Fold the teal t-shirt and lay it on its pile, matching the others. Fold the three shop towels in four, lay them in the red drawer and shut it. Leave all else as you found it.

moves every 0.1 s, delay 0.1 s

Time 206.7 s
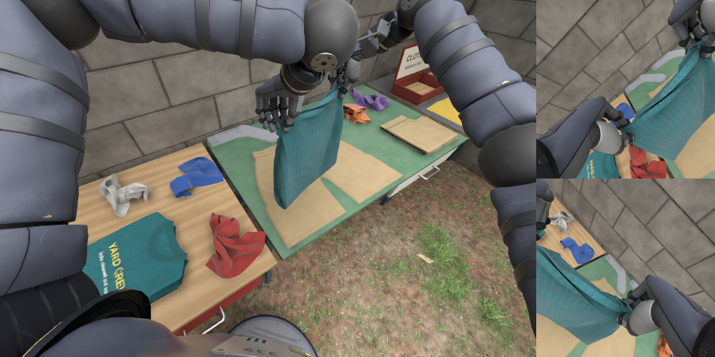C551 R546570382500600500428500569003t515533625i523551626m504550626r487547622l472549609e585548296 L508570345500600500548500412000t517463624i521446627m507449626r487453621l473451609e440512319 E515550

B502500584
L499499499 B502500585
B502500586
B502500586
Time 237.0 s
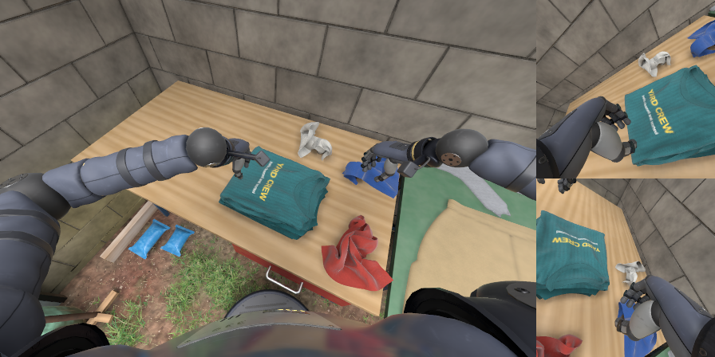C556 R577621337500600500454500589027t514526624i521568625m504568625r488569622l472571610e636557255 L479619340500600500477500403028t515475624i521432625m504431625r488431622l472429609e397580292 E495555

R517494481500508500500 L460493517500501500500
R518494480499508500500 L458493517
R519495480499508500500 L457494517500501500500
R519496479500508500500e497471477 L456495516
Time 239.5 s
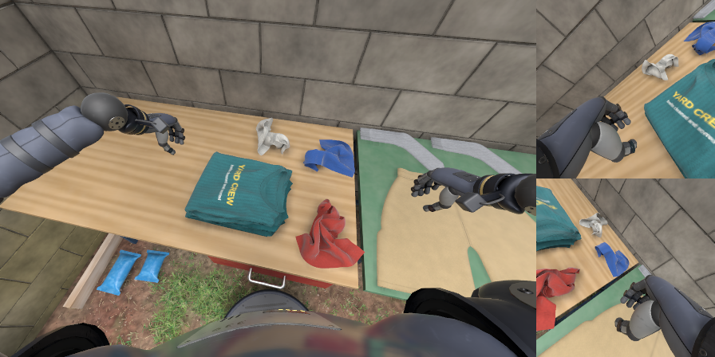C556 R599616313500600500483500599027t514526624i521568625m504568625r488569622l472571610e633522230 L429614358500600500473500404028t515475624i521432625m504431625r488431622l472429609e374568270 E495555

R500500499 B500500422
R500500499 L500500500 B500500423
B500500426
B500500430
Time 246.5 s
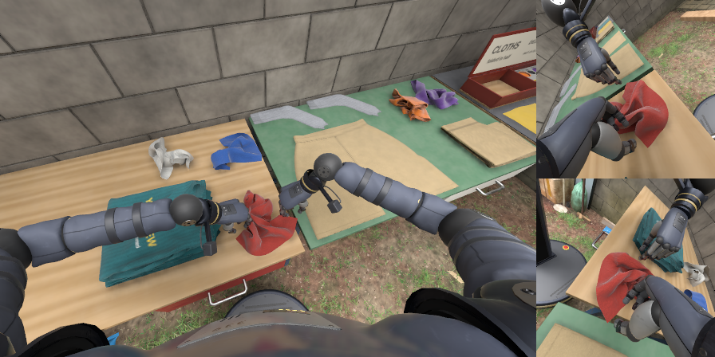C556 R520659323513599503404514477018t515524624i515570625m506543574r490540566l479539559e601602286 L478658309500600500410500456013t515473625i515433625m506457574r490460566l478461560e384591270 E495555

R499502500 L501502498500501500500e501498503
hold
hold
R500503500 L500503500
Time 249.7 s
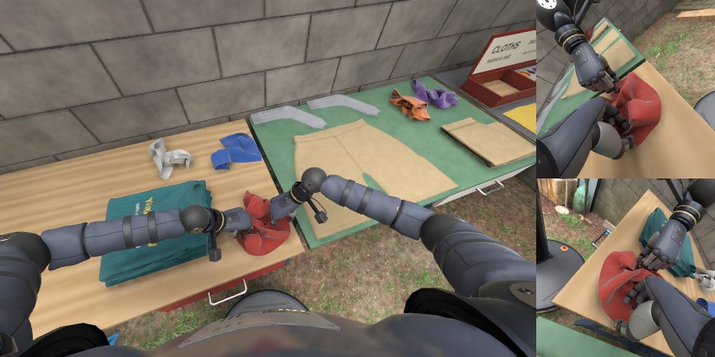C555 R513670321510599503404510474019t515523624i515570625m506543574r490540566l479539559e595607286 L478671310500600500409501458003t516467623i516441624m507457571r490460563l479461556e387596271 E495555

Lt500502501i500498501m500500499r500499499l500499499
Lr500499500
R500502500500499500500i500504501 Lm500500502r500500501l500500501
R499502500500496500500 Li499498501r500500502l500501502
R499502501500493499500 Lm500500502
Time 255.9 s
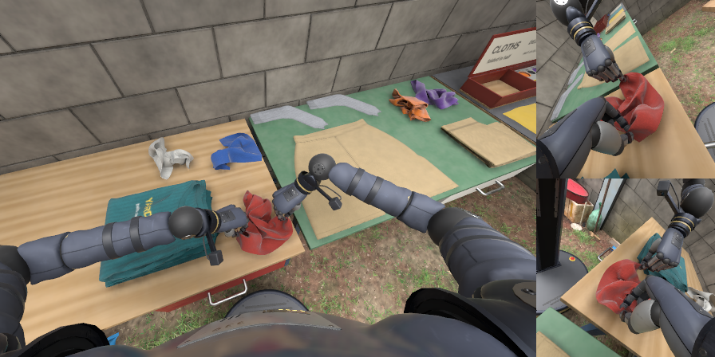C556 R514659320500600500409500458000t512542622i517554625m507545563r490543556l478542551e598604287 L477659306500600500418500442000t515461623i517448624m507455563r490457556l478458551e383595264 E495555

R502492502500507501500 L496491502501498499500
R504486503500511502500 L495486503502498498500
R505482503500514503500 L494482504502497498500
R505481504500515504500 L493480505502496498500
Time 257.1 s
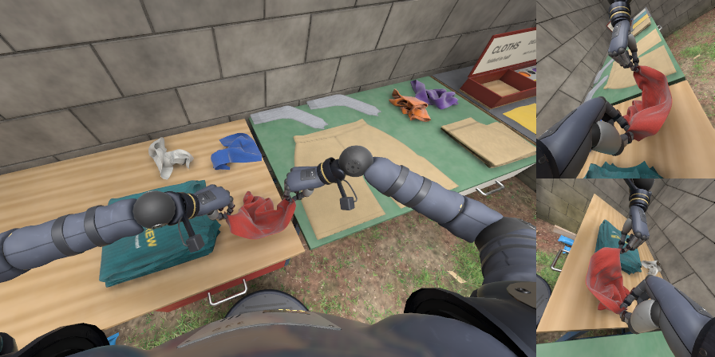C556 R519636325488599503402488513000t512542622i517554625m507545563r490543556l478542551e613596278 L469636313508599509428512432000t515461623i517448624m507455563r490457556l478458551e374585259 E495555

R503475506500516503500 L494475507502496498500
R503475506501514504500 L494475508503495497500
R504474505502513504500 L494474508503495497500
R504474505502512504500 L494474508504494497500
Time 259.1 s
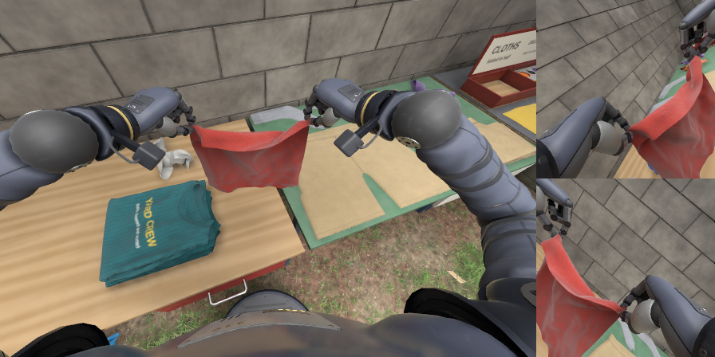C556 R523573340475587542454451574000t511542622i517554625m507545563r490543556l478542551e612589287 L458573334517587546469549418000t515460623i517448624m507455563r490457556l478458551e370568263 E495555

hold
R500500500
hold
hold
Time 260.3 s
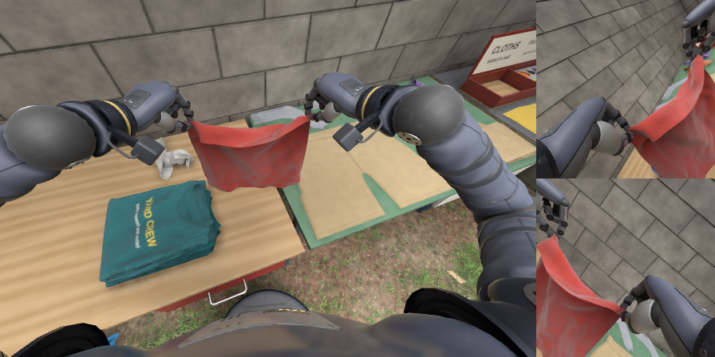C556 R523572341475587543456450575000t511542622i517554625m507545563r490543556l478542551e611588288 L457572334517587547470550419000t515460623i517448624m507455563r490457556l478458551e370568264 E495555

hold
hold
hold
hold
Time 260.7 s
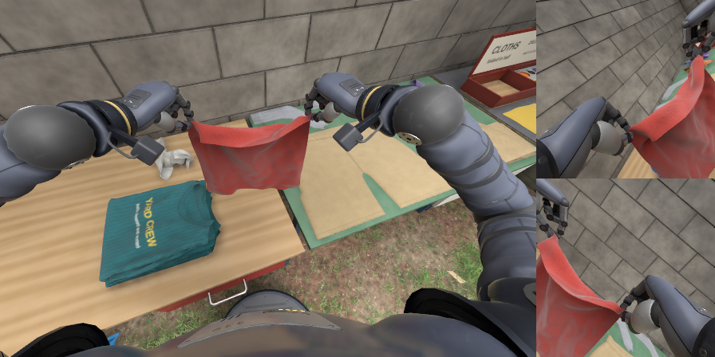C556 R523572341475587543456450575000t511542622i517554625m507545563r490543556l478542551e611588288 L457572334517587547470550419000t515460623i517448624m507455563r490457556l478458551e370568264 E495555

hold
hold
hold
hold
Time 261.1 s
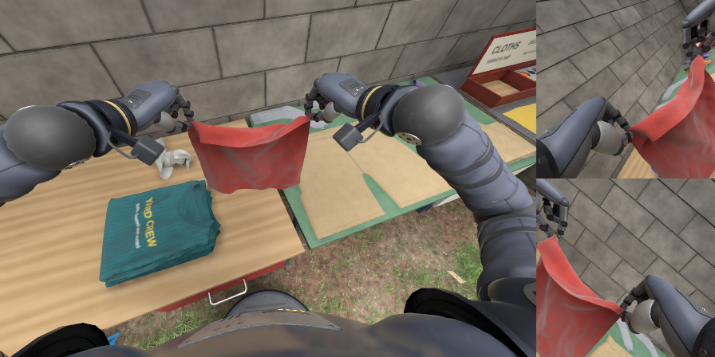C556 R523572341475587543456450575000t511542622i517554625m507545563r490543556l478542551e611588288 L457572334517587547470550419000t515460623i517448624m507455563r490457556l478458551e370568264 E495555

hold
hold
hold
hold
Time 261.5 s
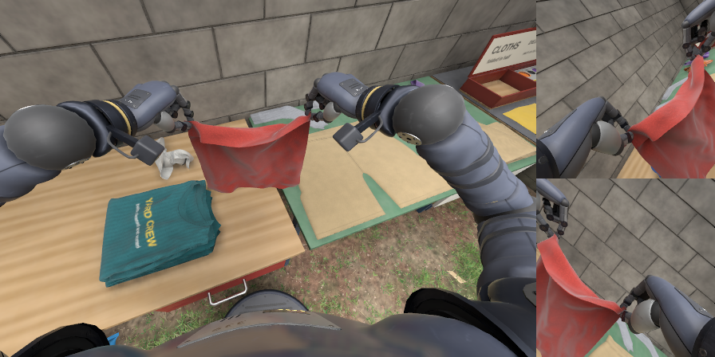C556 R523572341475587543456450575000t511542622i517554625m507545563r490543556l478542551e611588288 L457572334517587547470550419000t515460623i517448624m507455563r490457556l478458551e370568264 E495555

hold
hold
hold
hold
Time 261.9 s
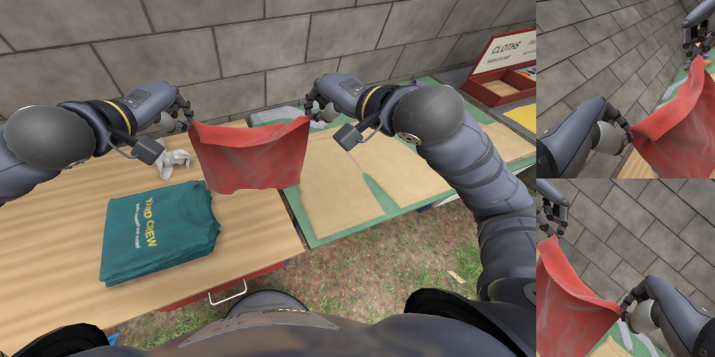C556 R523572341475587543456450575000t511542622i517554625m507545563r490543556l478542551e611588288 L457572334517587547470550419000t515460623i517448624m507455563r490457556l478458551e370568264 E495555

hold
hold
hold
hold
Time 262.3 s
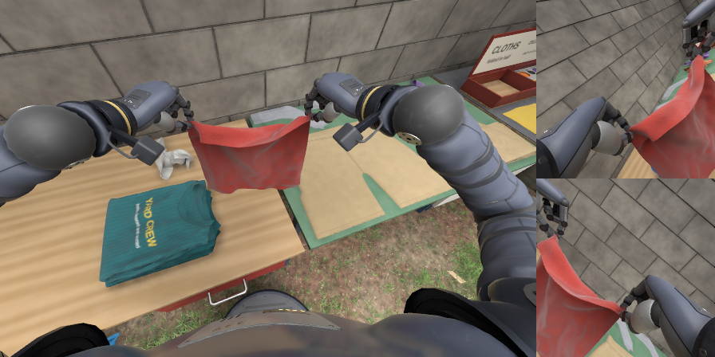C556 R523572341475587543456450575000t511542622i517554625m507545563r490543556l478542551e611588288 L457572334517587547470550419000t515460623i517448624m507455563r490457556l478458551e370568264 E495555

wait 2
B500500502
B500500507
B500500514
B500500520
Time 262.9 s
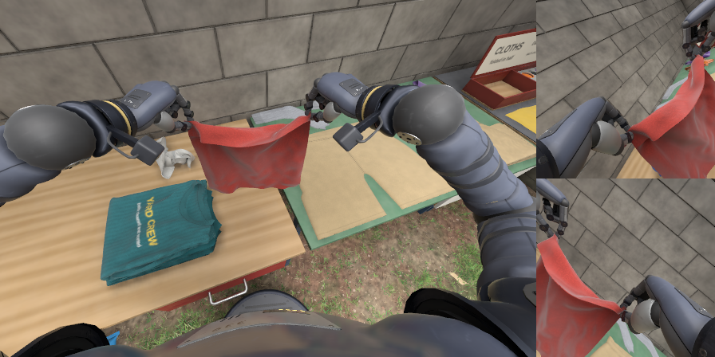C556 R523572341475587543456450575000t511542622i517554625m507545563r490543556l478542551e611588287 L457572334517587547470550419000t515460623i517448624m507455563r490457556l478458551e370568264 E495555

B500500525
B500500530
B500500536
B500500541
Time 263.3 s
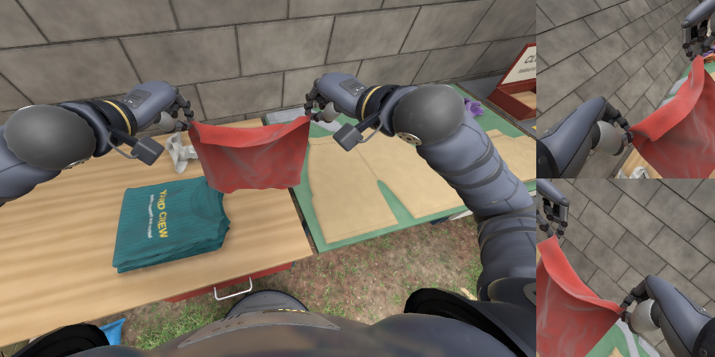C556 R523572341475587543456450575000t511542622i517554625m507545563r490543556l478542551e612588287 L457572334517587547470550419000t515460623i517448624m507455563r490457556l478458551e371568265 E495555

R499499499 L499500499 B500500545
B500500549
R499500500 B500500554
B500500559
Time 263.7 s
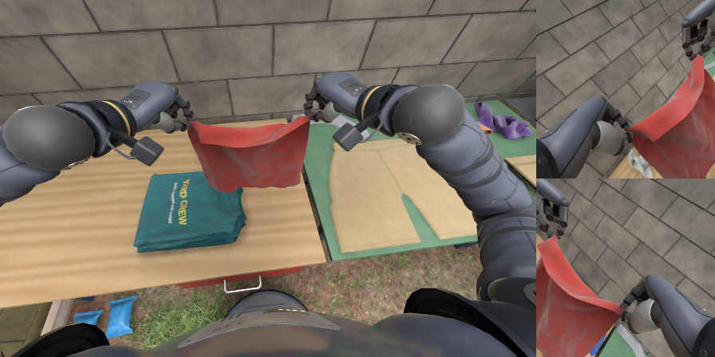C556 R523572340475587543456450575000t511542622i517554625m507545563r490543556l478542551e612588286 L457572334517587547470550419000t515460623i517448624m507455563r490457556l478458551e371568266 E495555

B500500563
L499499500 B500500567
B500500570
R499499499 L499499499500499500500 B500500573
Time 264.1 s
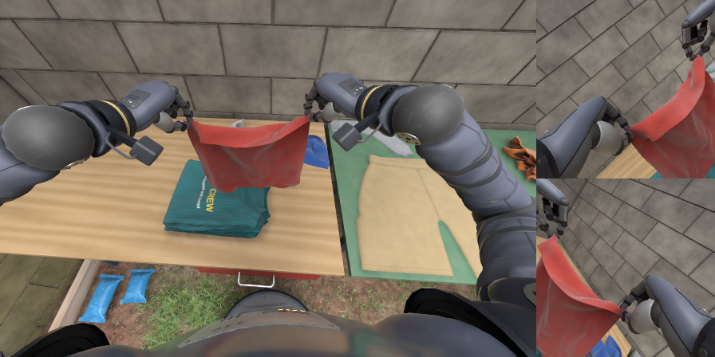C556 R523572341475587543456450575000t511542622i517554625m507545563r490543556l478542551e613588285 L457572334517587547470550419000t515460623i517448624m507455563r490457556l478458551e371568267 E495555

L500500499 B500500575
B500500578
R500500500 B500500580
B500500582
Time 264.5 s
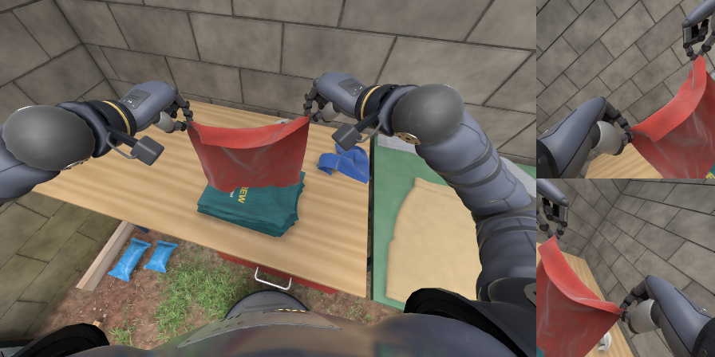C556 R523572340475587543456450575000t511542622i517554625m507545563r490543556l478542551e613588285 L457572334516587547471550418000t515460623i517448624m507455563r490457556l478458551e371568268 E495555

B500500583
B500500584
B500500585
B500500585
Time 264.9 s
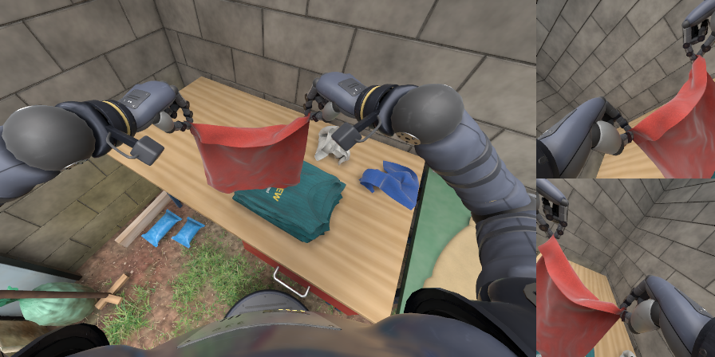C556 R523572341475587543456450575000t511542622i517554625m507545563r490543556l478542551e613588285 L457572334516587547471550418000t516460623i517448624m507455563r490457556l478458551e371568268 E495555

B500500585
B500500584
B500500583
B500500582
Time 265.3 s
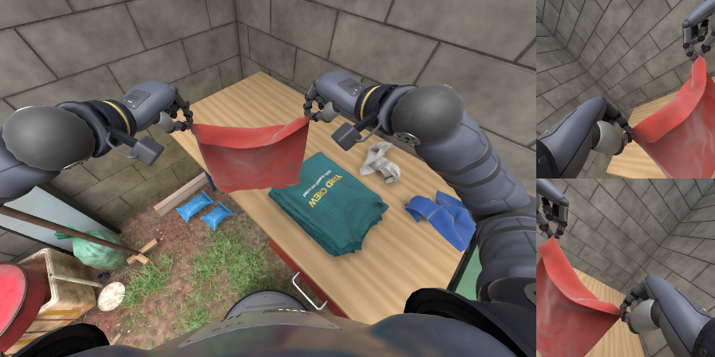C556 R523572341475587543456450575000t511542622i517554624m507545563r490543556l478542551e613588285 L457572334516587547471550418000t516460623i517448624m507455563r490457556l478458551e371568268 E495555

B500500580
B500500578
B500500575
B500500572
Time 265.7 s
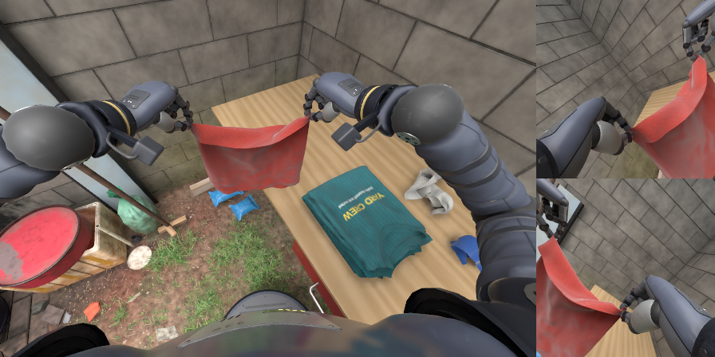C556 R523572341475587543456450575000t511542622i517553624m507545563r490543556l478542551e613588285 L457572334516587547471550418000t516460623i517448624m507455563r490457556l478458551e371568267 E495555

B500500569
B500500566
B500500562
B500500557
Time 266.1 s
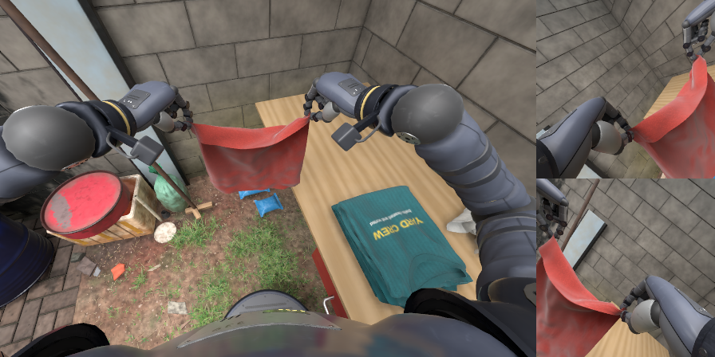C556 R523572341475587543456450575000t511542622i517553624m507545563r490543556l478542551e612588286 L457572334516587547471550418000t517459623i517448624m507455563r490457556l478458551e371568267 E495555

B500500553
R501500499 B500500549
Li505527485 B500500544
L501500500 B500500539
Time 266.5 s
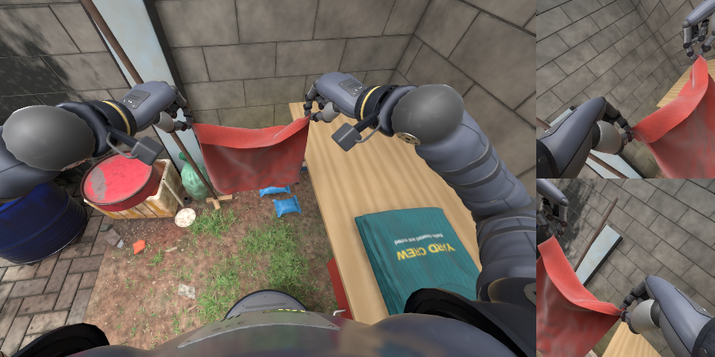C556 R523572340475587543456450575000t510542622i517553624m507545563r490543556l478542551e612588287 L457572334516587547471550418000t517459623i517448624m507455563r490457556l478458551e371568266 E495555

R501500500 B500500534
B500500529
B500500523
L501499500i505528484 B500500517
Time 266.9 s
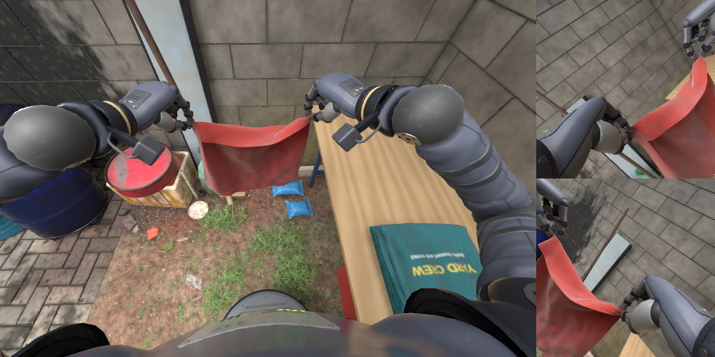C556 R523572340475587543456450575000t510542622i517553624m507545563r490543556l478542551e612588287 L457572334516587547471550418000t517458623i517447625m507455563r490457556l478458551e371568265 E495555

R501500500 L501499500500501500500 B500500511
B500500506
B502500502
L501500500 B507500500
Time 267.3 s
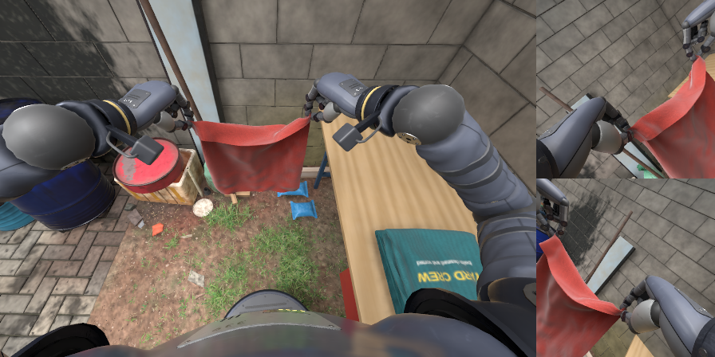C556 R523572341475587543456450575000t510542622i517553624m507545563r490543556l478542551e611588288 L457572334517587547470550419000t517458623i517448625m507455563r490457556l478458551e370568264 E495555

B514500499
B522500499
R500501503 B530500500
B536500500
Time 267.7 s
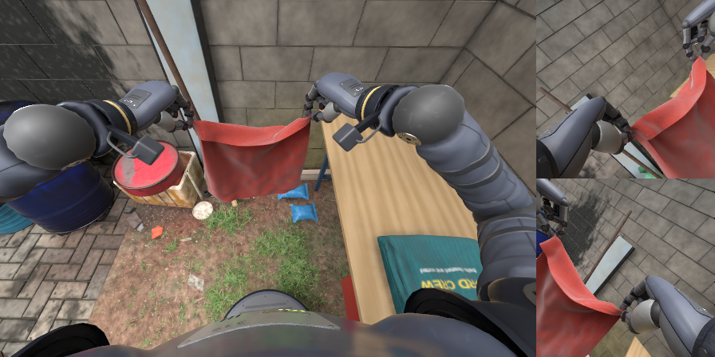C555 R523571341475586543456450575000t510542622i517553624m507545563r490543556l478542551e611588287 L458571335517586547470550419000t517458623i517448625m507455563r490457556l478458551e370568263 E495555

B542500500
B549500499
B554500499
B558500499
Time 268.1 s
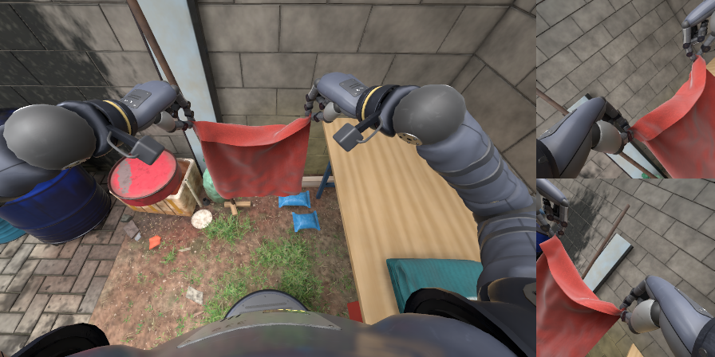C555 R523571341475586543456450575000t510542622i517553624m507545563r490543556l478542551e611588286 L458571335517586547470550419000t517458623i517448625m507455563r490457556l478458551e370568262 E495555

B562500500
B566500500
B568500500
B570500499
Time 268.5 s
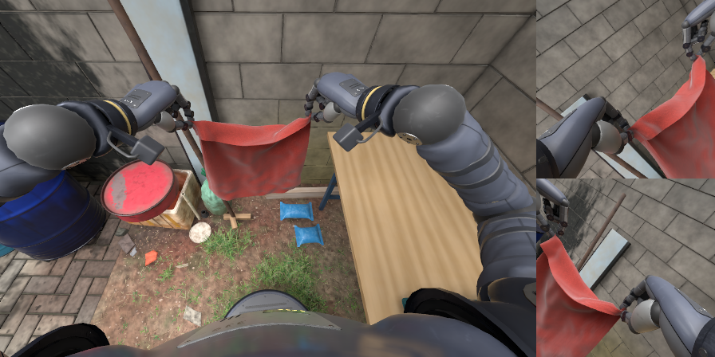C555 R523572340475587543456450575000t510542622i517553624m507545563r490543556l478542551e612588285 L458572334517587547470550419000t517458623i517448625m507455563r490457556l478458551e370568260 E495555

B570500499
B570500500
B569500500
B568500500
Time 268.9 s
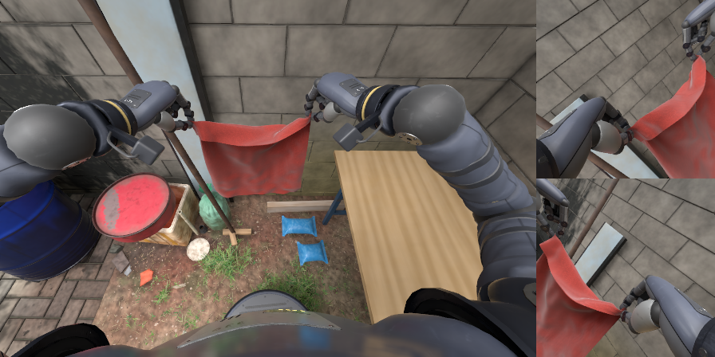C556 R523572340475587543456450575000t510542622i517553624m507545563r490543556l478542551e612588284 L458572334517587547470550419000t517458623i517448625m507455563r490457556l478458551e370568260 E495555

B565500499
B562500499
B558500500
B553500500
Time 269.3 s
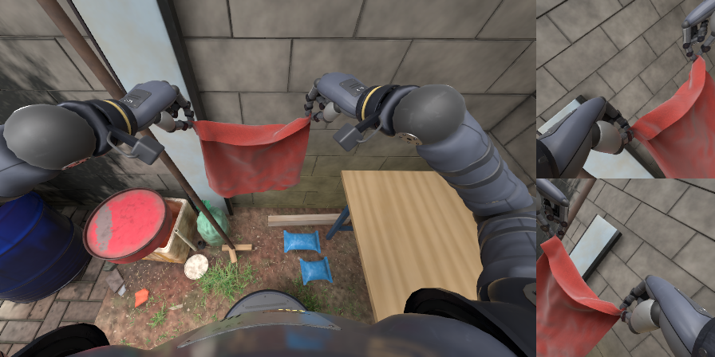C556 R523572340475587543456450575000t510542622i517553624m507545563r490543556l478542551e612588284 L458572334517587547470550419000t517458623i517448625m507455563r490457556l478458551e370568260 E495555

B547500500
B541500500
B535500500
B529500499
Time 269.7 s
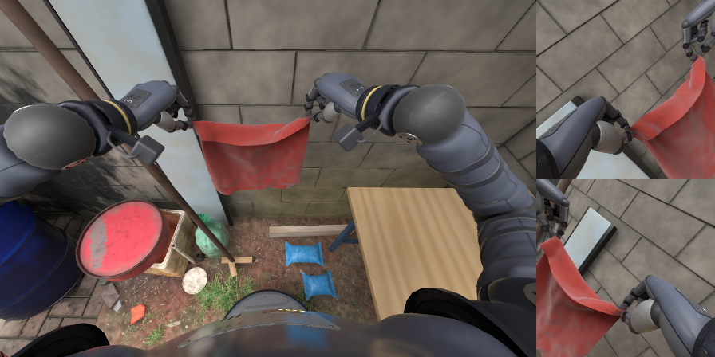C556 R523572340475587543456450575000t510542622i517553624m507545563r490543556l478542551e611588286 L458572334517587547470550419000t517458623i517448625m507455563r490457556l478458551e370568261 E495555

L500499498 B521500499
B513500500
B506500500
B502500497
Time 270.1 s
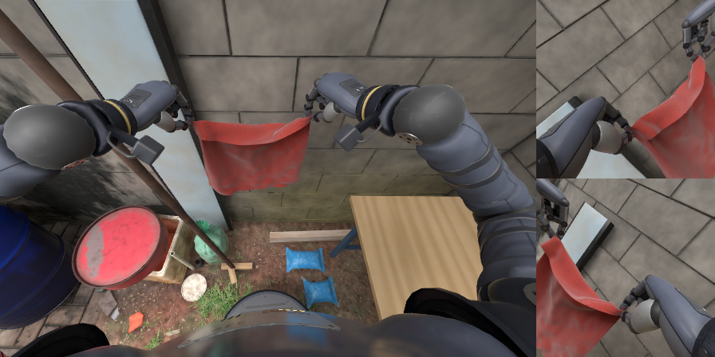C556 R523572340475587543456450575000t510542622i517553624m507545563r490543556l478542551e611588287 L457572334517587547470550419000t517458623i517448625m507455563r490457556l478458551e370568263 E495555

B500500491
B500500483
B501500476
L502500501 B502500468
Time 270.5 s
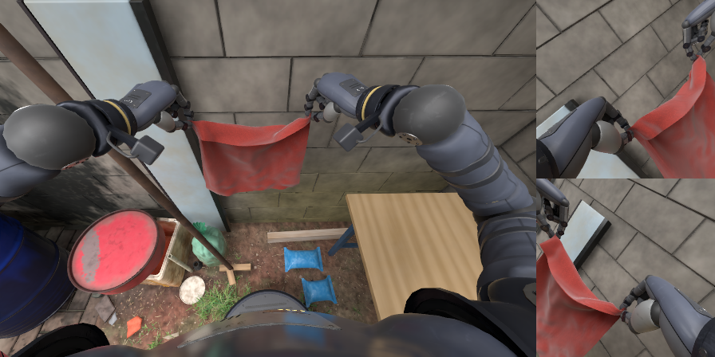C555 R523572340475587543456450575000t510542622i517553624m507545563r490543556l478542551e611588289 L458572334517587547470550419000t517458623i517448625m507455563r490457556l478458551e370568263 E495555

R502500501 B502500461
L501500500i505528484 B502500454
R501500499500501500500 B503500449
B503500443
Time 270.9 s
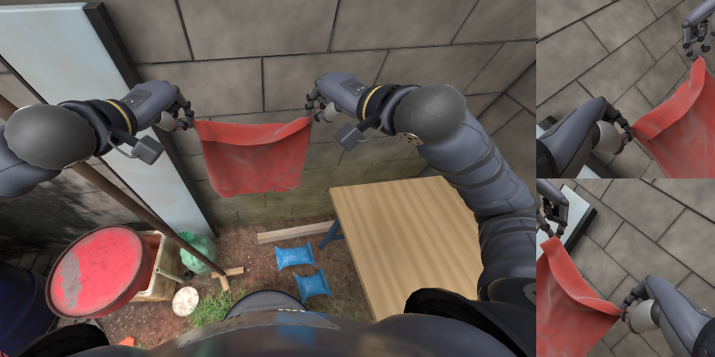C556 R523572341475587543456450575000t510542622i517553624m507545563r490543556l478542551e610588290 L458572335517587547470550419000t517458623i517448625m507455563r490457556l478458551e369568261 E495555

R500500500 L501500501 B503500438
R501500500 B503500433
B504500429
B504500425
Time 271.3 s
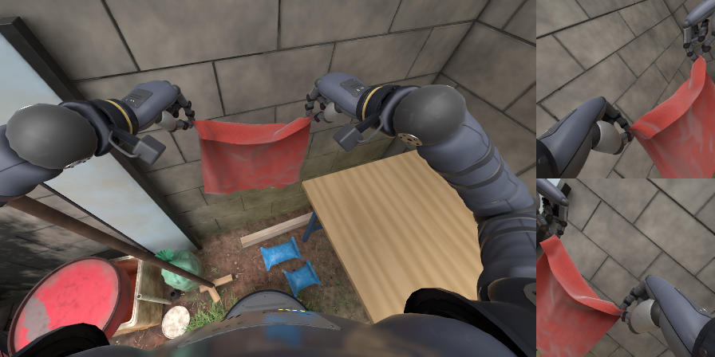C556 R523572340475587543457450575000t510542622i517553624m507545563r490543556l478542551e610588291 L458572335517587547470550419000t516458623i517448625m507455563r490457556l478458551e369568260 E495555

B504500422
B504500420
B504500418
B504500417
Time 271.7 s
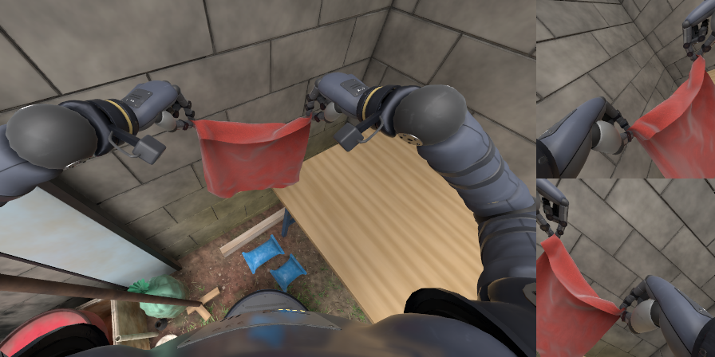C556 R523572340475587543457450575000t510542622i517553624m507545563r490543556l478542551e609588291 L458572335517587547470550419000t516458623i517448625m507455563r490457556l478458551e369568260 E495555

B504500417
B504500418
B504500419
B504500421
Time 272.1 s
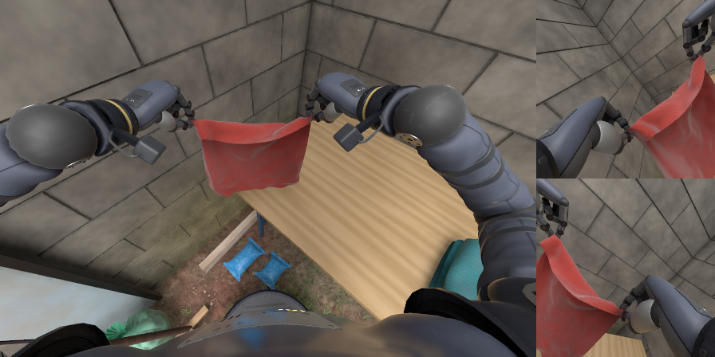C556 R523572340475587543457450575000t510542622i517553624m507545563r490543556l478542551e609588291 L458572335517587547470550419000t515458623i517448625m507455563r490457556l478458551e369568260 E495555

B504500423
B504500427
B504500431
B504500436
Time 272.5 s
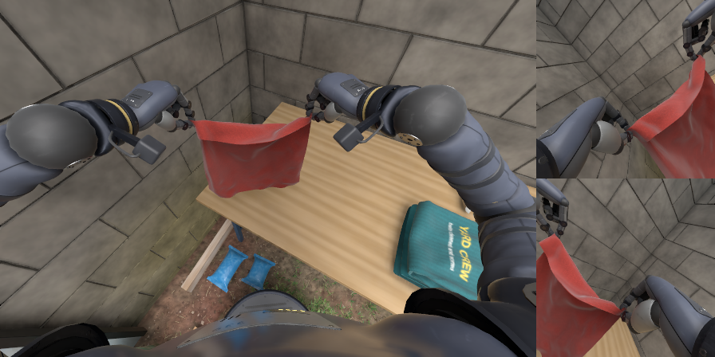C556 R523572340475587543457450575000t510542622i517553624m507545563r490543556l478542551e609588290 L458572335517587547470550419000t515458623i517448625m507455563r490457556l478458551e369568261 E495555

B503500441
B503500446
B503500452
B502500459
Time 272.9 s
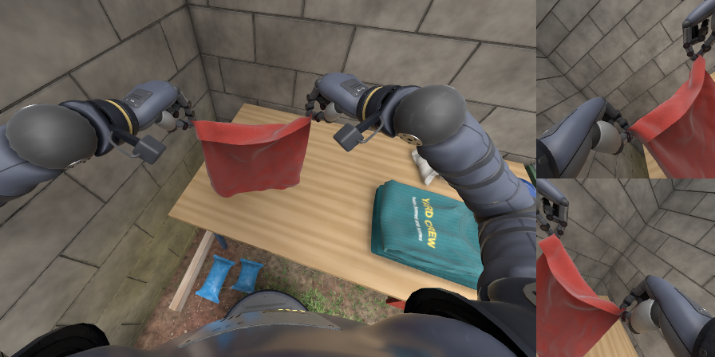C556 R523572340475587543457450575000t510542622i517553624m507545563r490543556l478542551e610588290 L458572335517587547470550419000t515458623i517448625m507455563r490457556l478458551e369568262 E495555

R499500500 L499500499 B501500466
B501500474
B502500481
R499499500 B501500488
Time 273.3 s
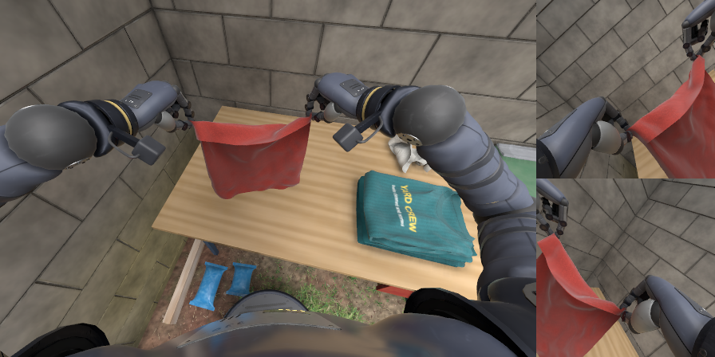C556 R523572340475587543457450575000t510542622i517553624m507545563r490543556l478542551e611588289 L458572334517587547470550419000t514458623i517448625m507455563r490457556l478458551e370568263 E495555

R498500501 L498500501
R499500500
hold
hold
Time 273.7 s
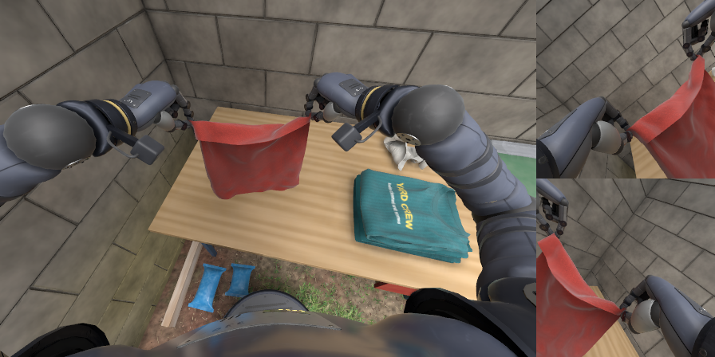C556 R523572340475587543457450575000t510542622i517553624m507545563r490543556l478542551e611588288 L457572334517587547470550419000t514458623i517448625m507455563r490457556l478458551e370568264 E495555

hold
hold
hold
hold
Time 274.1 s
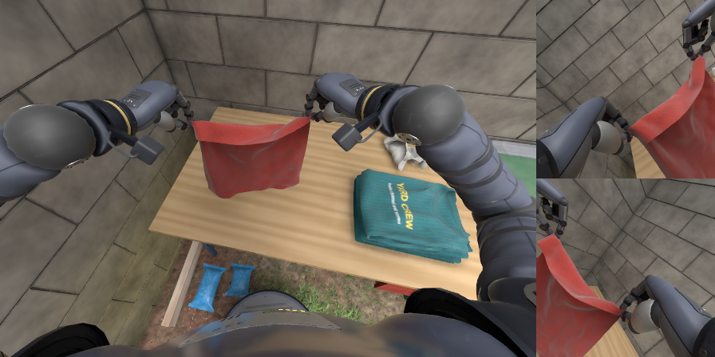C556 R523572340475587543457450575000t510542622i517553624m507545563r490543556l478542551e611588288 L457572334517587547470550419000t514458623i517448625m507455563r490457556l478458551e370568264 E495555

hold
hold
hold
hold
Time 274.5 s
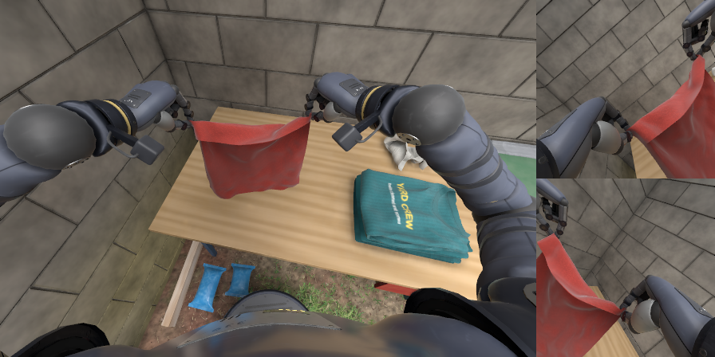C556 R523572340475587543457450575000t510542622i517553624m507545563r490543556l478542551e611588288 L457572335517587547470550419000t514458623i517448625m507455563r490457556l478458551e370568264 E495555

hold
hold
hold
hold
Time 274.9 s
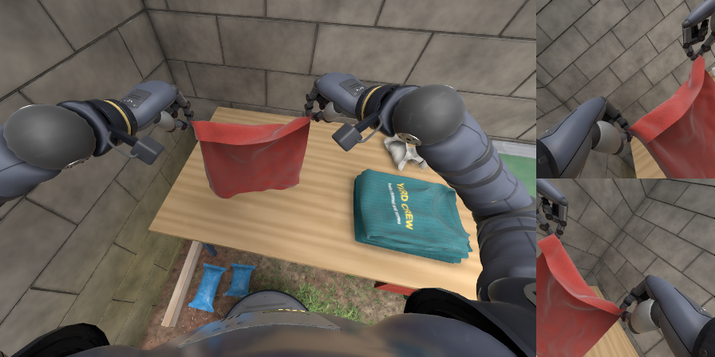C556 R523572340475587543457450575000t510542622i517553624m507545563r490543556l478542551e611588288 L457572335517587547470550419000t514458623i517448625m507455563r490457556l478458551e370568264 E495555

hold
hold
hold
R490500494498500499500 L490501499498500501500
R479501487496500498500 L479503498496500501500
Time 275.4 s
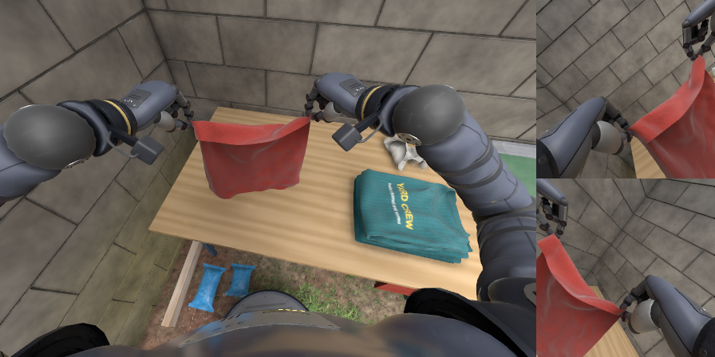C556 R523572340475587543457450575000t510542622i517553624m507545563r490543556l478542551e611588288 L457572335517587547470550419000t514458623i517448625m507455563r490457556l478458551e370568264 E495555

R467502482495500497500 L468506498494499501500
R459504479493500495500 L460509498492499502500
R459506480492500495500 L460510500491499503500
R463507483492500495500 L463511502491499503500
